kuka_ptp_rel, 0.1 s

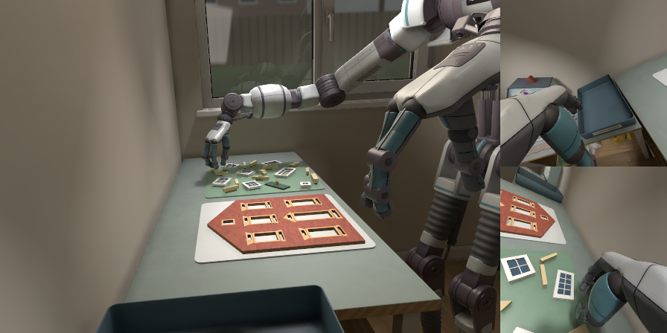R joints 35 49 -22 70 78 -59 -44, 711 -526 78, 2 0 -100, 83 56 2, 27, tips 21 34 153, 30 82 154, 6 82 154. L joints 32 58 -15 102 52 -73 19, 672 483 281, 0 0 -100, -100 0 0, 119, tips 21 13 152, 30 -130 154, 6 -130 154. Torso joints 568. Base. Camera 977 780 418, -28 -92 -26, -95 30 -5

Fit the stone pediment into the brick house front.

R: PTP_REL {A1 0.25, A2 0.07, A3 0.49, A4 -2.13, A5 1.46, A6 -0.84, A7 -3.48}
R: GRIP(30.1)
